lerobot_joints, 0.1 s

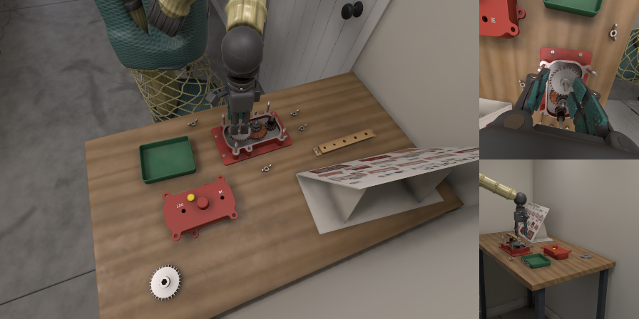R joints 145 2 -77 110 37 -64 -104, 369 -725 135, -1 -1 -100, -20 98 -1, 44. Torso joints 432. Base. Camera 370 -1129 672, 1 47 -88, 100 4 4
{"j1.pos": 145.0, "j2.pos": 2.5, "j3.pos": -77.0, "j4.pos": 110.3, "j5.pos": 37.2, "j6.pos": -63.6, "j7.pos": -104.2, "grip.pos": 39, "t1.pos": 431.9, "forward.pos": 0.0, "left.pos": 0.0, "turn_left.pos": 0.0}

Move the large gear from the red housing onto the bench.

{"j1.pos": 147.1, "j2.pos": 1.1, "j3.pos": -74.7, "j4.pos": 112.1, "j5.pos": 35.5, "j6.pos": -62.3, "j7.pos": -110.3, "grip.pos": 39, "t1.pos": 432.0, "forward.pos": 0.1, "left.pos": 0.0, "turn_left.pos": 0.0}
